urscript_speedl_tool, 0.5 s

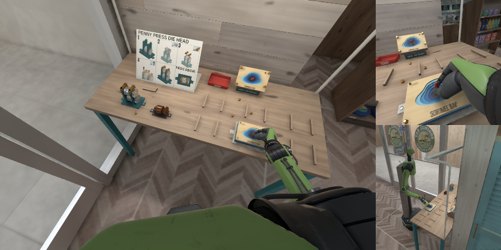R 351 729 405, -38 77 51, 78 -3 63, 1, tips 15 36 124, 16 58 125, 7 45 63, -10 43 56. Base. Head -8 58. Camera 782, 0 85 53, 100 0 0

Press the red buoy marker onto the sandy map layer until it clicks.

speedl(in_tool([-0.009, 0.001, 0.009, 0.00, 0.00, -0.03]), a=5)
rq_move(255)
set_thumb([0.000, 0.000, 0.000])
set_index([0.000, 0.000, 0.000])
set_middle([0.000, 0.000, 0.000])
set_ring([0.000, 0.000, 0.000])
set_base([0.000, 0.000, 0.000])
set_head([0.00, 0.00])
